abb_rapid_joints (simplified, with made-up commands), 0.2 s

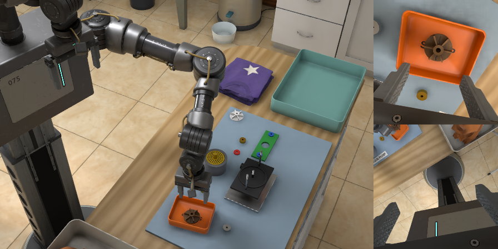R joints 159 -2 -100 96 -62 67 -160, 314 36 1473, 0 0 -100, 0 -100 0, 110. L joints 84 30 -111 91 -66 -6 91, 525 250 946, 0 1 -100, -87 -50 -1, 73. Torso joints 890. Base. Camera 1213 -418 2281, -51 47 -72, 69 73 -1
T_ROB_R: MoveAbsJ [159.1,-1.9,-99.9,95.7,-61.9,67.0,-160.5], v10, fine, tool0;
T_ROB_R: g_MoveTo 110.0;
T_ROB_L: MoveAbsJ [83.9,30.5,-111.0,91.3,-66.2,-6.1,90.7], v10, fine, tool0;
T_ROB_L: g_MoveTo 72.9;
Set_torso [890.4];
Set_base [0.0,0.0,0.0];

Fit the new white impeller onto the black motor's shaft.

T_ROB_R: MoveAbsJ [159.4,-2.1,-100.1,95.3,-62.0,67.4,-160.8], v10, fine, tool0;
T_ROB_L: MoveAbsJ [85.9,38.1,-113.4,97.6,-64.7,-6.7,88.8], v300, fine, tool0;
Set_torso [888.6];
